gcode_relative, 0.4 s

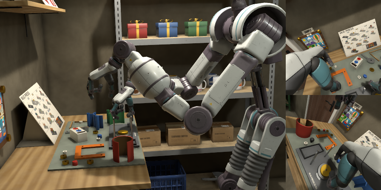R 636 -106 113, 1 0 -100, 86 50 1, 29, tips 24 24 135, 24 92 137, 8 55 83. L 738 74 282, 2 -22 -97, -100 -9 0, 45, tips 22 -10 154, 22 -96 155, 9 -55 93. Base. Camera 656 1652 623, -7 -97 -22, -100 8 -3

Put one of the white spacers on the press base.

T1 G91 G1 X-42.9 Y-21.6 Z85.4 A0.0 B0.2 C-2.9 S30.0
T1 M100 (index) 0.0 1.1 -0.3
T1 M100 (middle) 0.0 -0.8 5.8
T2 G91 G1 X14.8 Y-62.2 Z-46.3 A-5.8 B-0.8 C-2.4 S25.1
T2 M100 (thumb) 0.0 -11.9 0.0
T2 M100 (index) 1.1 7.5 0.1
